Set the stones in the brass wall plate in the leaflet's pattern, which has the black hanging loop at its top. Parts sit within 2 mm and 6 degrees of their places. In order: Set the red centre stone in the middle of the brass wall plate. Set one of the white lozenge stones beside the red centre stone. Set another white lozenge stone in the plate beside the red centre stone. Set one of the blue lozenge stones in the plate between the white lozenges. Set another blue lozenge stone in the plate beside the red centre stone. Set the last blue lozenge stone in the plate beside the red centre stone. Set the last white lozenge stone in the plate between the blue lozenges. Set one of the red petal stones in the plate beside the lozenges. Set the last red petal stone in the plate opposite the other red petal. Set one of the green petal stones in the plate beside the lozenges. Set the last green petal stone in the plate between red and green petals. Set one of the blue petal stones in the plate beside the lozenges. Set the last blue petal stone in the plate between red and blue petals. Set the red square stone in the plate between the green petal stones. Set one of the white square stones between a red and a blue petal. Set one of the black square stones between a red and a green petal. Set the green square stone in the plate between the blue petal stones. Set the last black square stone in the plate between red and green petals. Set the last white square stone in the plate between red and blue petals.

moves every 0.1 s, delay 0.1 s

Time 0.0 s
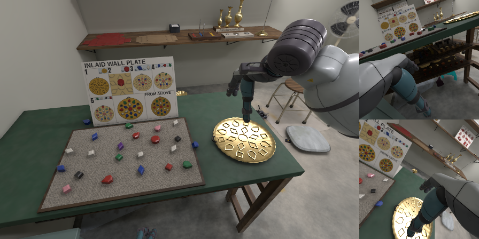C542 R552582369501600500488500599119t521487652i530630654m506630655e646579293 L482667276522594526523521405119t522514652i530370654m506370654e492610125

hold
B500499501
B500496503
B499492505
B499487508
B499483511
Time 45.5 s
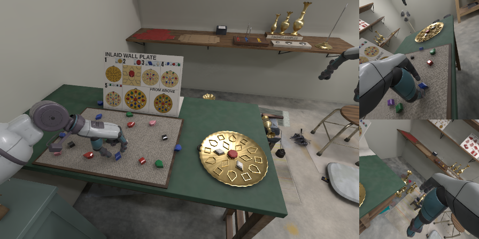C542 R639570380500600500488500599119t521487652i530630654m506630655e674534246 L438630351503600502411504455017t521468653i523416655m509446593e349589249

L500510500
L500506500t500497500i500501500
L500504500t500494500i500504500
hold
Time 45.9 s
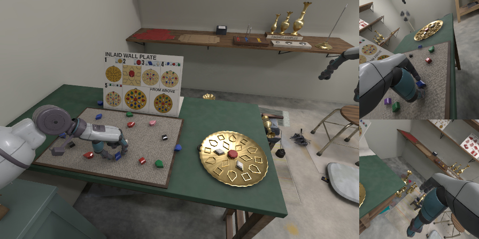C542 R639570380500600500488500599119t521487652i530630654m506630655e674534246 L438633351503600502411504455014t521466653i523418655m509446593e350590249

Lt500495500i500504500
Lt500495500i500504500
Lt500495500i500504500
Lt500494499i500504500
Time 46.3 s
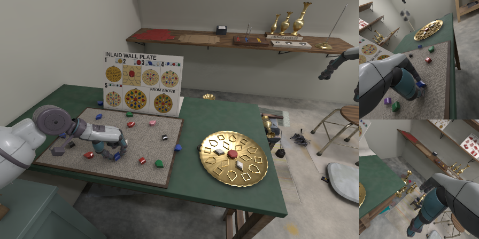C542 R639570380500600500488500599119t521487652i530630654m506630655e674534246 L438633351503600502411504455009t521463654i523422655m509446593e350590249

L501499500t500493499i501505500
L501495500t500497499i500502500
L500488500t501494498i501506498m500500498
L500484500t501490497i501511496m500501496
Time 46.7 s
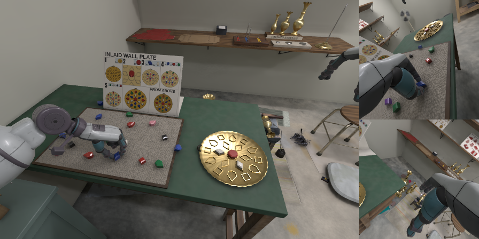C542 R639570380500600500488500599119t521487652i530630654m506630655e674534246 L438631351503600502411504455006t521461653i523423655m509446592e349589249

L500489500t502488497i502512496
Lm500500496
Lm500500496
Lm500500496
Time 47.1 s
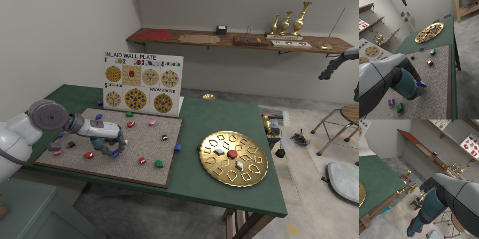C542 R639570380500600500488500599119t521487652i530630654m506630655e674534246 L438628351503600502411504455005t521461653i524424654m509446586e349588249

L502499500m500500496
L510495500499501500500
L521492500499503500500m500500496
L535494501500506500500e514507523
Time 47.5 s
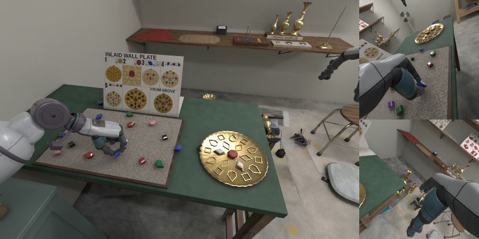C542 R639570380500600500488500599119t521487652i530630654m506630655e674534246 L442626351504600501410504457005t521461653i524424654m509446583e351589253

L546498501500508500500m500499497e519511529
L552499501500509500500
L554500500500509500500
L555499499500509500500t502488497m500499498
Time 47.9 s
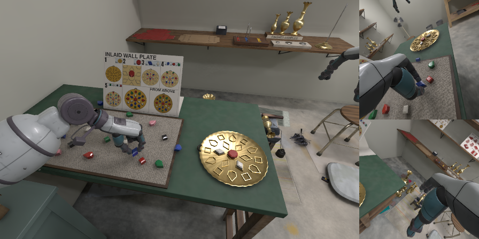C542 R639570380500600500488500599119t521487652i530630654m506630655e674534246 L463626351503600501405503469006t521461653i524424654m509445580e361595266

L554500498500509500500
L554500498500509500500
L554500499501509499500
L555500498501509499500
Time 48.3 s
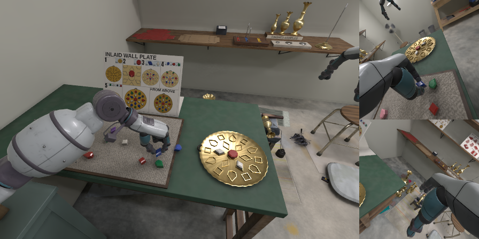C542 R639570380501600500488500599119t521487652i530630654m506630655e674535246 L486626351503600500402503482006t521460653i524424654m509444578e375600280

L554500497500509500500e537506530
L554500496500509500500e538504530
L554499496500509499500e539504528
L554500495500509499500
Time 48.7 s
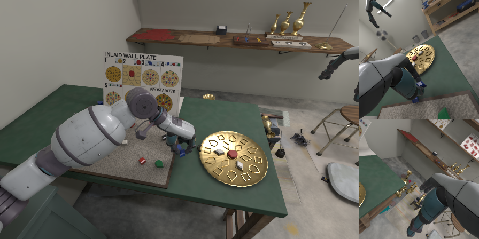C542 R639570380500600500488500599119t521487652i530630654m506630655e674534246 L512626350504600499400504497006t521460653i524424654m509445578e391603293

L553499496501509500500
L553500495500509500500
L553501494500509499500
L547505494500508499500
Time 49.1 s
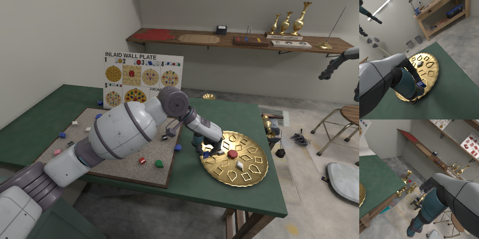C542 R639570380500600500488500599119t521487652i530630654m506630655e674534246 L532626348504600499400504509006t521460653i524424654m509445578e410604303

L539509495501507500500
L528510496501505500500
L519509497500503499500
L509506499
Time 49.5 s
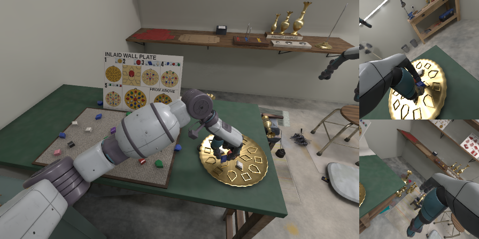C542 R639570380500600500488500599119t521487652i530630654m506630655e674534246 L545630346504600499401504517006t521460653i524424654m509444578e421605307

L504503499500501499500
hold
hold
L500500500
hold
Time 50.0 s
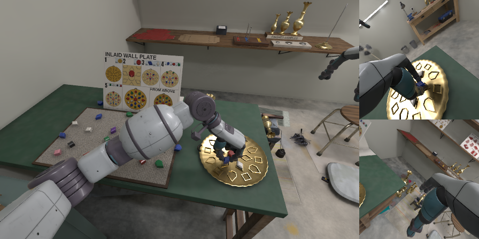C542 R639570380500600500488500599119t521487652i530630654m506630655e674534246 L546631346504600499402505518006t521460653i524424654m509444578e422606307

hold
L500501500501500501500
L500502500501500502500
L500504499
L500505500500500501500
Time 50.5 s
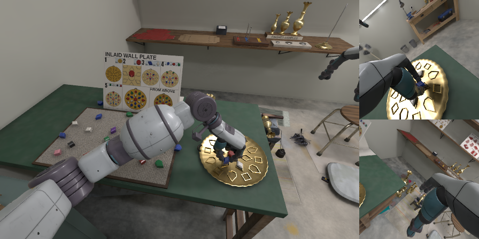C542 R639570380500600500488500599119t521487652i530630654m506630655e674534246 L546632346503600499402503518006t521460653i524424654m509444578e423605307

L499505500
L500504500
L500503500
Lt502491498i501508498
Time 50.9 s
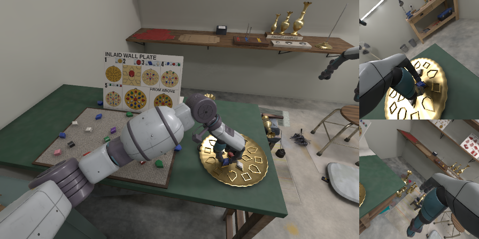C542 R639570380500600500488500599119t521487652i530630654m506630655e674534246 L546634346502600499402502518006t521460653i524424654m509445578e423606306

L500501500t500497499i500503499
Lt500501500i500499500
hold
Lt500501500i500499500
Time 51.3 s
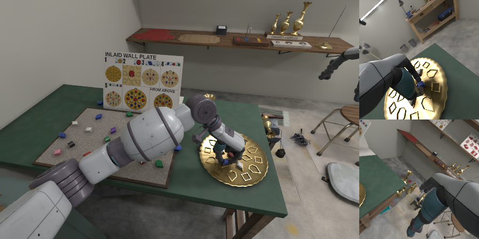C542 R639570380500600500488500599119t521487652i530630654m506630655e674534246 L546634346502600499402502518008t521462653i524422655m509445578e423606306

Lt500501500
Lt500502500i500498500
hold
hold
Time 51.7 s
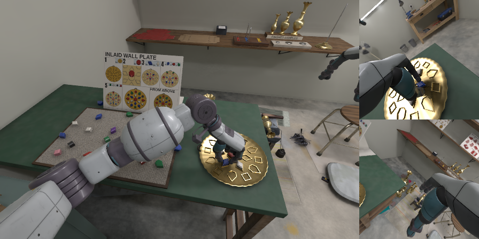C542 R639570380500600500488500599119t521487652i530630654m506630655e674534246 L546634346502600499402502518011t521464653i524421655m509445578e423606306

Lm500501506
Lm500501507
Lm499499509
L500498500m500500503
L500495500m500502505
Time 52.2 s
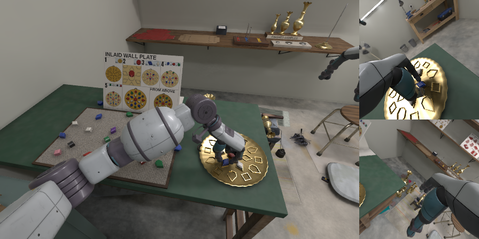C542 R639570380500600500488500599119t521487652i530630654m506630655e674534246 L546634346502600499402502518011t521464653i524420655m509445587e423606306

L500490500i499499500m500502505
L499486500500499500500
L492483503500496500500
L483482507500492500500t501502500i500499500m500499502
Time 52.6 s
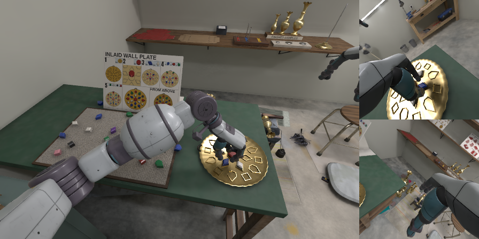C542 R639570380500600500488500599119t521487652i530630654m506630655e674534246 L544628347502600499401502515011t521464653i523419655m509447592e421604307

L473482512500488500500t501504500i500497500e474491497
L465484516500485500500t500504500m500499501
L460490518500483500500
L458498517500482500500
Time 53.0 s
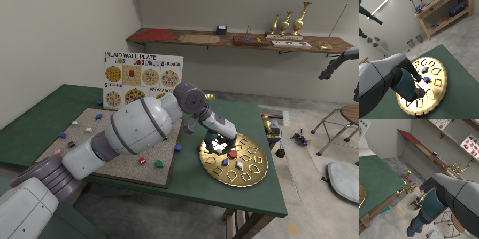C542 R639570380500600500488500599119t521487652i530630654m506630655e674534246 L531622353502600500400502494016t521468653i523416655m509446593e409601305

L457500518500481500500
L458500518500481499500
L458500519500481499500
L457500518500481500500
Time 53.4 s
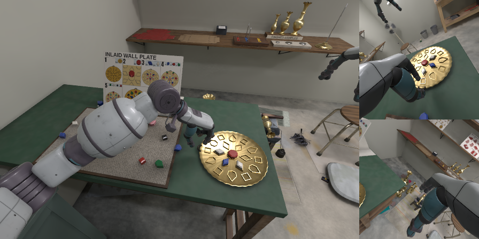C542 R639570380500600500488500599119t521487652i530630654m506630655e674534246 L513622360503600500406503467017t521468653i523416655m509446593e395602296

L457499519501481501500
L458500518501482501500
L458501518500482500500
L458500519500481500500
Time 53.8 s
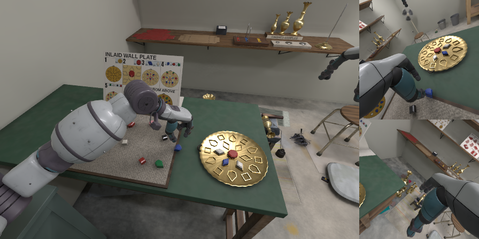C542 R639570380500600500488500599119t521487652i530630654m506630655e674534246 L497622367502600501416502445017t521468653i523416655m509446593e385602289

L458500519501481500500e479495485
L458500518501481500500
L457500518500481501500
L458500518500481501500
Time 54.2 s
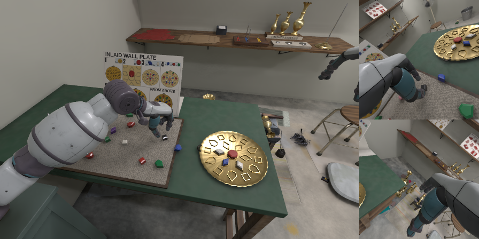C542 R639570380500600500488500599119t521487652i530630654m506630655e674534246 L479622375502600502435503424017t521468653i523416655m509446593e377600282

L458499518501481500500
L458501518501481500500
L458500518500481501500
L457500519500481501500
